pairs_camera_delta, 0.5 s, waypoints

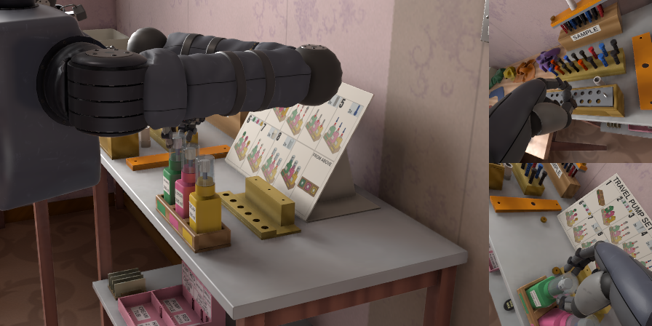R -132 -51 1407, -1 94 35, 49 -30 82, 38, tips 15 20 124, 24 73 126, 6 73 126, -10 41 63, -22 40 57. L -384 -205 1710, -1 94 33, -53 27 -80, 0, tips 33 -78 95, 29 -110 121, 5 -41 64, -10 -38 59, -22 -37 55. Base. Camera 1413, 1 -94 -34

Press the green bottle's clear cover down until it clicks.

R: position x=+0 y=-33 z=-12 grip=-1 thumb thumb_x=+0 thumb_y=+1 thumb_z=+0 index index_x=+0 index_y=+0 index_z=+0 middle middle_x=+0 middle_y=-1 middle_z=+0 ring ring_x=+0 ring_y=+0 ring_z=+4 little little_x=+1 little_y=+0 little_z=+2 | L: position x=+0 y=+0 z=+0 thumb thumb_x=+1 thumb_y=-1 thumb_z=+0 index index_x=+0 index_y=+0 index_z=+0 middle middle_x=+0 middle_y=+0 middle_z=+0 ring ring_x=+0 ring_y=+0 ring_z=+0 little little_x=+0 little_y=+0 little_z=+0 | base forward=+0 left=+0 turn_left=+0.0
